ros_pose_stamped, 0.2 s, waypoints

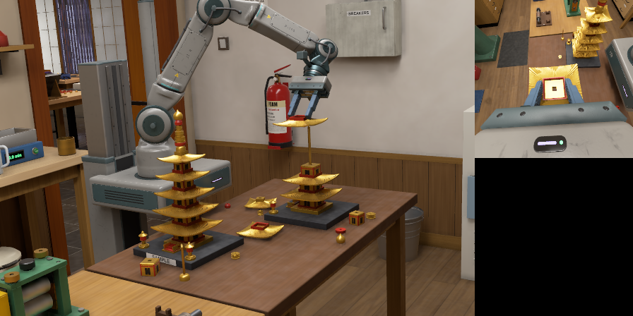R 475 146 336, 1 -71 -71, -100 0 -1, 45. Base. Camera 1373 -1442 631, -56 80 -22, 82 57 -6
pose: {position: {x: 0.4747, y: 0.1458, z: 0.3357}, orientation: {x: 0.653, y: -0.653, z: 0.273, w: 0.269}}
gripper: {position: 0.0446}
base: {forward: 0.0000, left: 0.0000, turn_left: 0.000}

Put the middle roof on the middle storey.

pose: {position: {x: 0.4592, y: 0.2091, z: 0.3375}, orientation: {x: 0.649, y: -0.658, z: 0.269, w: 0.271}}
gripper: {position: 0.0346}
base: {forward: 0.0001, left: 0.0000, turn_left: 0.000}
